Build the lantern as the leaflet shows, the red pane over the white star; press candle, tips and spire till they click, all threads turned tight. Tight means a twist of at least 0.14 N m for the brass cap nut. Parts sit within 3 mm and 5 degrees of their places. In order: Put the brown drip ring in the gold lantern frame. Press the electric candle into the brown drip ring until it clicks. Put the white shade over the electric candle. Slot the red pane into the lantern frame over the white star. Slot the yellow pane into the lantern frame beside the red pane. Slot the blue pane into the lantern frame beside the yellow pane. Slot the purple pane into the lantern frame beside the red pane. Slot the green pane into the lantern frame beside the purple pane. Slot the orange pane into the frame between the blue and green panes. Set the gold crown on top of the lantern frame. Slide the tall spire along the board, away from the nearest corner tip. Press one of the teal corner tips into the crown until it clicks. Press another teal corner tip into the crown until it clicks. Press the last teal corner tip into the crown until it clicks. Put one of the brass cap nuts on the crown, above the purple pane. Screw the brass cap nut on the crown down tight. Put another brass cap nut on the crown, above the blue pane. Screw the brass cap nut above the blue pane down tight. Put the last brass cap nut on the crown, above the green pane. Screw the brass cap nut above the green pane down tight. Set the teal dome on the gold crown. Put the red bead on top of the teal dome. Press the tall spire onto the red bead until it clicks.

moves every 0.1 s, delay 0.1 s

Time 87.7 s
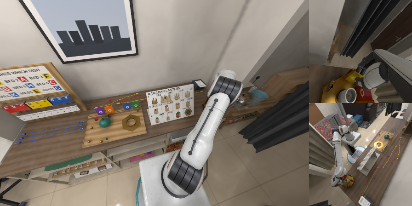C548 R661670407504600500598496480016t521547677i533585678m509585678r486557593l470555584e570571329 E485548

R499474499
R499470499
R500472499
R499481499
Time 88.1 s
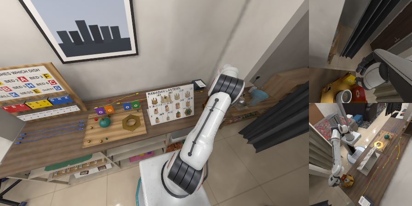C548 R661659407504600500598496480016t521547677i533585678m509585678r486557594l469555584e569568327 E485548

R499490499
hold
hold
R487493501500497500500t500498499i500502500m500502500
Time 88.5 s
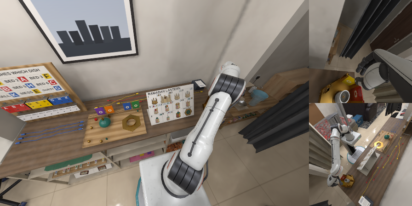C548 R661656407504600500598496480016t521547677i533585678m509585678r486557594l469555584e568567326 E485548

R472486502500493500500t500497499i500503500m500503500
R456478503499490500500
R447475504499488500500
R442472505499486501500
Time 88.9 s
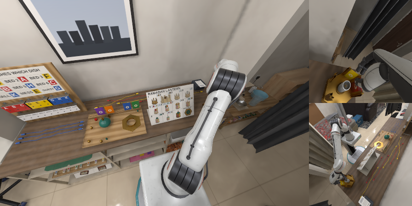C548 R647650408504600499600496491022t521545676i533588678m509588678r486557594l469555584e562559322 E485548

R442473504499485501500
R441473505499485502500
R439472505499485502500
R440471505499486502500
